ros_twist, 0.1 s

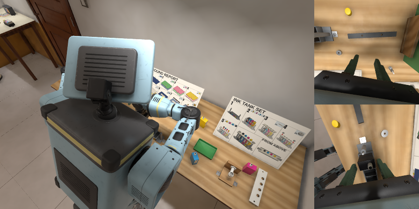R 351 82 92, 1 -1 -100, 100 1 1, 60. L 418 279 113, 0 -1 -100, 23 97 -1, 46. Base. Camera -100 -359 1037, 52 37 -77, 58 -82 -1

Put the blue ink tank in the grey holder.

right_twist: {linear: {x: -0.006, y: -0.158, z: 0.116}, angular: {x: 0.01, y: 0.00, z: 0.31}}
right_gripper: {position: 0.065}
left_twist: {linear: {x: 0.000, y: 0.000, z: 0.000}, angular: {x: 0.00, y: 0.00, z: 0.00}}
left_gripper: {position: 0.046}
cmd_vel: {linear: {x: 0.000, y: 0.000}, angular: {z: 0.00}}
